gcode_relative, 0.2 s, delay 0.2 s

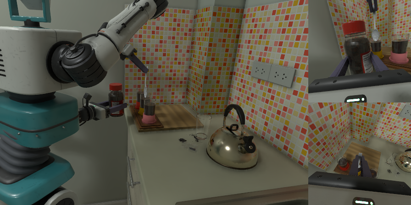R 545 -123 269, 63 -39 -67, -52 -85 0, 9. L 467 -21 87, 99 -16 0, -16 -99 0, 74. Base. Camera -332 -654 437, 84 45 -32, 48 -87 5

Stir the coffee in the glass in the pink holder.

T1 G91 G1 X-21.2 Y-20.0 Z9.1 A0.0 B0.0 C0.0 S0.0
T2 G91 G1 X0.0 Y0.0 Z0.0 A0.0 B0.0 C0.0 S64.2
